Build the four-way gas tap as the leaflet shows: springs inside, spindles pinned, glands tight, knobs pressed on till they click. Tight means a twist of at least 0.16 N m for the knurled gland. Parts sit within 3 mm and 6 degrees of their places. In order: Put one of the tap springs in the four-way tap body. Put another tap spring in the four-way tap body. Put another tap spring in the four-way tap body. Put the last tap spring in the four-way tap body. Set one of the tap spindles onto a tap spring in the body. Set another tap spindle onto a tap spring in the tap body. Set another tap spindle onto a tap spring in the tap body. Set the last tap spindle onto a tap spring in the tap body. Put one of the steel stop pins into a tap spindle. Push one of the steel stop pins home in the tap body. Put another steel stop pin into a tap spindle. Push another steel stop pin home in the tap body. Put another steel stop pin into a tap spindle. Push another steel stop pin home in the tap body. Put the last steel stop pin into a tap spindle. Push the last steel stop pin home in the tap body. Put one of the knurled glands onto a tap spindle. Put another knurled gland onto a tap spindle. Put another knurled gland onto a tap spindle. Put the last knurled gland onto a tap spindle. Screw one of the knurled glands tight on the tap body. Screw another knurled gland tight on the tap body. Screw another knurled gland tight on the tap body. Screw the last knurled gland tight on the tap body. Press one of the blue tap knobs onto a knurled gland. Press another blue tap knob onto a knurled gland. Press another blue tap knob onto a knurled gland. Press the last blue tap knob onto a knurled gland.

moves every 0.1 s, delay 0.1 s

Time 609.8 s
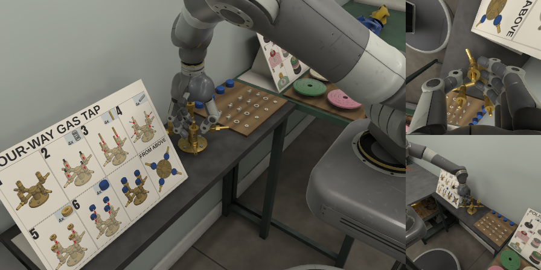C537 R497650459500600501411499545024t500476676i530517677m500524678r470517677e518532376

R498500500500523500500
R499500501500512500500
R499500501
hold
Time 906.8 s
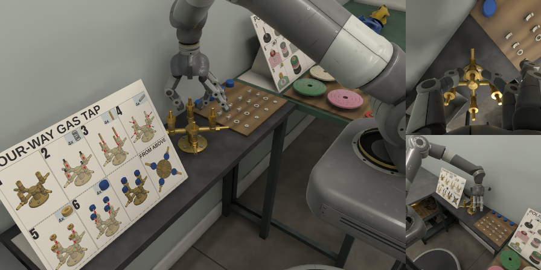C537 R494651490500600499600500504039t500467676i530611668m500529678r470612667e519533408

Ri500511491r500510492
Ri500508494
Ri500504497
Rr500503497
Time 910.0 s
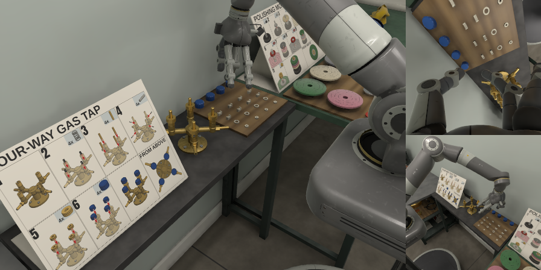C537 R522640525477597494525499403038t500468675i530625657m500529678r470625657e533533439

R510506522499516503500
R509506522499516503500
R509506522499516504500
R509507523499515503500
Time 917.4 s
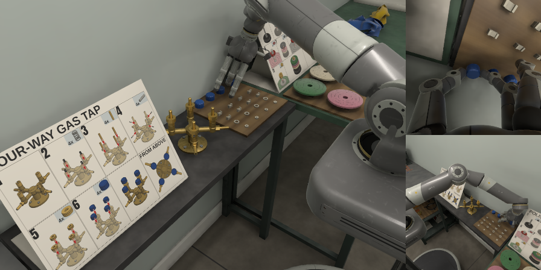C537 R530668561470595506470496405030t500472676i530600674m500525678r470600674e543562466

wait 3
Ri500501499r500502499
hold
hold
R501493498
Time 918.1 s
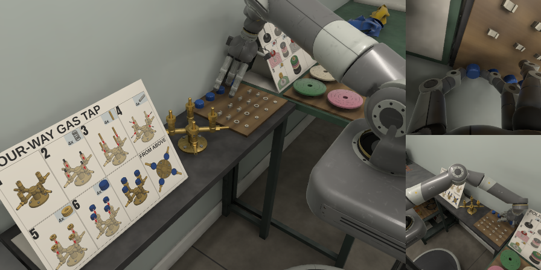C537 R530668561470595506470496405030t500472676i530604671m500525678r470605671e543562466

R502485496
R503476493
R503471491
R500471486500498500500
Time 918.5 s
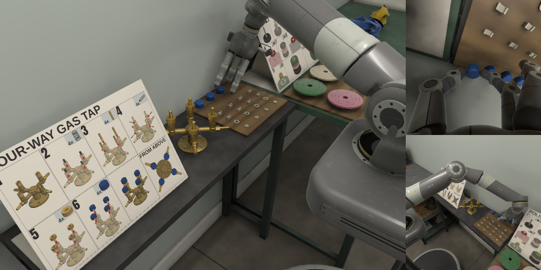C537 R531660559470595506470497405030t500472676i530604671m500525678r470605671e543554463

R495476481500495500500i500500501
R490480476499494500500r500499500
R487483473499493500500i500499501r500498501
R486483472500492500500i500498501m500493498
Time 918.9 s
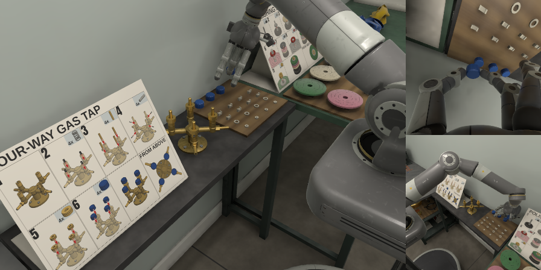C537 R528650549469595504477497403030t500472676i530605671m500525678r470604671e539544454

R486483472500492500500i500497501m500494498r500498501
R486484472499492500500m500493498
R486486473499491499500t500506498i500497501m500492497r500497502
R485487473499490499500i500496502m500490497r500496502
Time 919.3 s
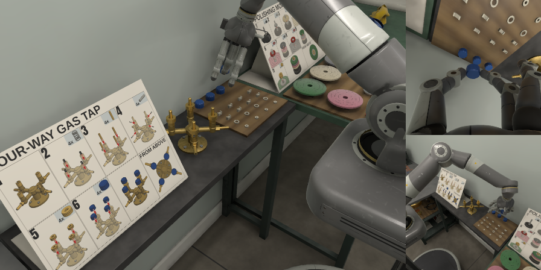C537 R522642537468595501489497401030t500472676i530602673m500525678r470602672e537535445

R484487472499490500500i500496502m500492498r500495502
R485489473500489500500t500504499i500496502m500493498r500496502
R486491474500488500500i500499501m500495498r500499501
R484493474499487500500i500503499m500494498r500503499
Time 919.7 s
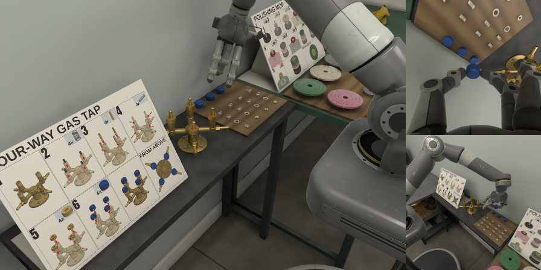C537 R515637524469595496506498400029t500472676i530597675m500525678r470597675e535529436

R483495473499485500500r500504498
R483496473500484500500i500504498r500504498
R483496473500485500500m500493498e495496486
R483495474499485500500t500505499i500500499m500491498r500499500
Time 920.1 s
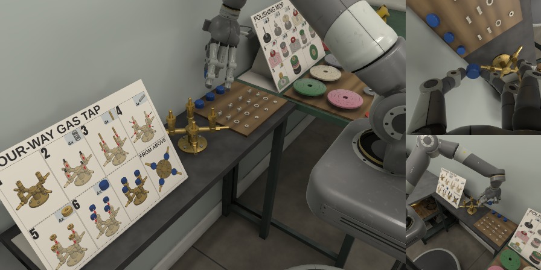C537 R508635512471595489528498404030t500472676i530601673m500525678r470601673e534526429

R483496474499485500500t500504499i500499500m500493498
R483496474499485500500m500494498
R483496473500484500500t500505499m500493498r500501500
R482497473500485500500t500504499m500495499r500501500
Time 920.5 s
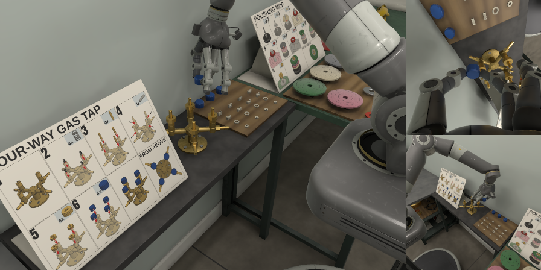C537 R500633500474595482550497414030t500472676i530600673m500525678r470600674e533524424

R482498473499486500500t500505499i500501500m500493498r500501500
R481499473499487500500t500504499m500495499
R479500473500489500500i500502500r500502499
R479500472500490500500i500502499
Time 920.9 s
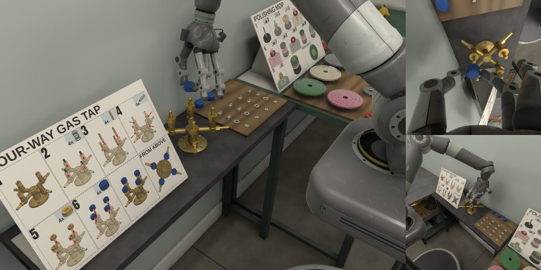C537 R492632488479595477567497426030t500472676i530602673m500525678r470601673e531522418

R479500472500490500500m500494498r500503498
R482501475500491500500i500501499
R485502479500493500500i500502499
R490503486499495500500
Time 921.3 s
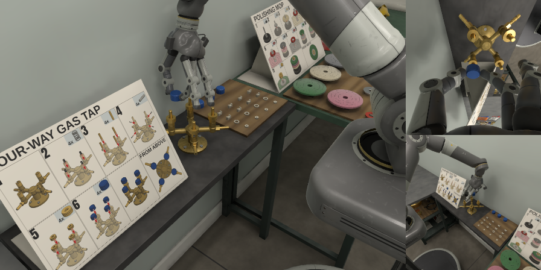C537 R483633476482595474577497437030t500472676i530603672m500525678r470604672e529522412

R494503492499497500500
R497503497
R499501499
hold
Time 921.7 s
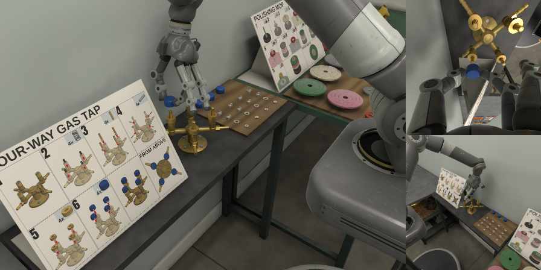C537 R481634473484595473580497440030t500472676i530605671m500525678r470604671e529522411

hold
hold
hold
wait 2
R500500500501500500500
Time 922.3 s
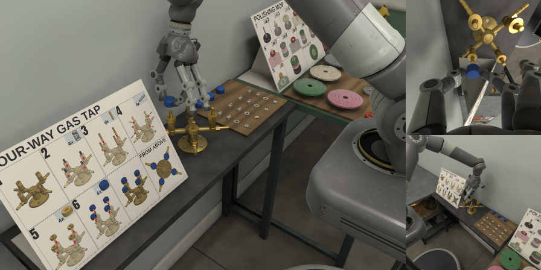C537 R481634473483595473580497440030t500472676i530605671m500525678r470604671e529522411

hold
R500501500e496502498
R500503501
R499505501
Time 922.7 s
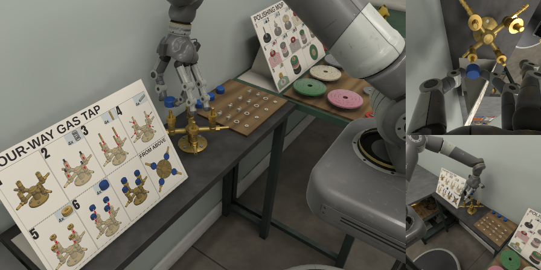C537 R481635473483595474580497440030t500472676i530605671m500525678r470604671e528523411

R500505501
R500504501
R500504500
R500504500
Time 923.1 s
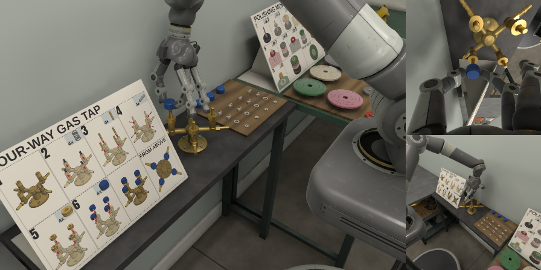C537 R480637473483595474580497440030t500472676i530605671m500525678r470604671e527524411

R501504500
R501503500
R500503500
R500502500
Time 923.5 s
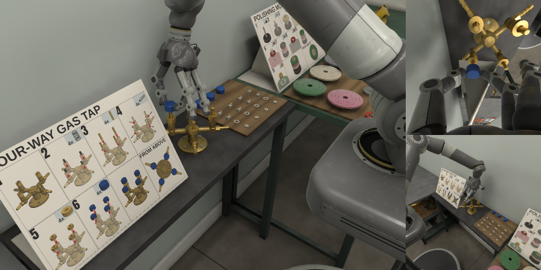C537 R480638473483595474580497440030t500472676i530605671m500525678r470604671e526525411

R500501500
R500501500
R500501500
R500502500
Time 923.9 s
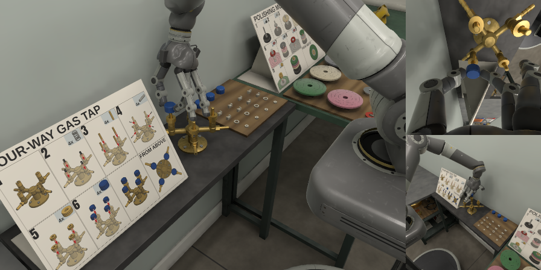C537 R480639473483595474580497440030t500472676i530605671m500525678r470604671e526525412

hold
R501502500
hold
R500502500
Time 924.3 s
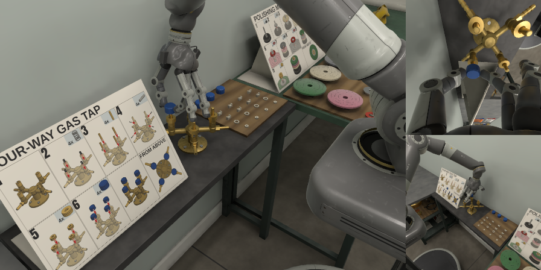C537 R481640473483595474580497440030t500472676i530605671m500525678r470604671e526525412

hold
R500501500
R500501500
R500502500
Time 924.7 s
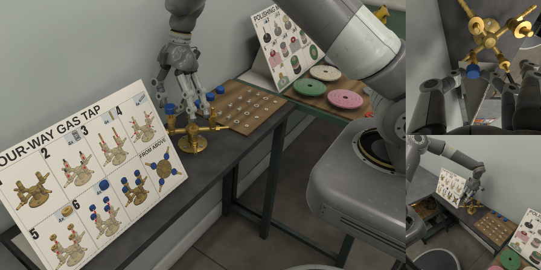C537 R481640473483595474580497440030t500472676i530605671m500525678r470604671e526525412

R500502500
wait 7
Rr500501500
Rt500507498i500498501m500489497r500499501
R500501500i500495502r500495503
R500502500t500508498i500494503m500488496r500494503
